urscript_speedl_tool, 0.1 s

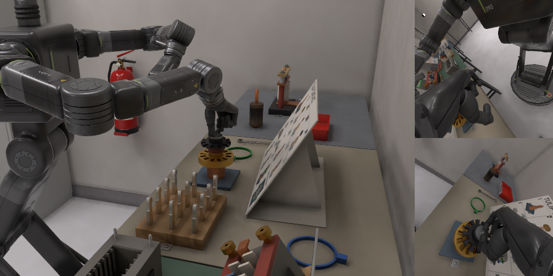R 23 393 1045, 0 100 0, 46 0 89, 1, tips 17 34 106, 19 58 108, 7 44 67, -10 40 59, -21 40 54. L -156 327 1224, 0 100 0, 55 0 83, 29, tips 16 -16 107, 16 -78 108, 6 -43 74, -10 -40 66, -21 -39 59. Base. Camera 1430, 0 36 93, 100 1 0

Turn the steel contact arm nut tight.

speedl(in_tool([0.000, -0.002, 0.006, 0.00, 0.01, 1.55]), a=5) # right
rq_move(255) # right
set_thumb([0.000, 0.000, 0.000]) # right
set_index([0.000, 0.000, 0.000]) # right
set_middle([0.000, 0.000, 0.000]) # right
set_ring([0.000, 0.006, -0.010]) # right
set_little([-0.003, 0.007, -0.012]) # right
speedl(in_tool([-0.003, 0.001, 0.001, 0.00, 0.00, 0.00]), a=5) # left
rq_move(176) # left
set_thumb([0.000, 0.000, 0.000]) # left
set_index([0.000, 0.000, 0.000]) # left
set_middle([0.000, 0.000, 0.000]) # left
set_ring([0.000, 0.000, 0.000]) # left
set_little([0.000, 0.000, 0.000]) # left
set_base([0.000, 0.000, 0.00])
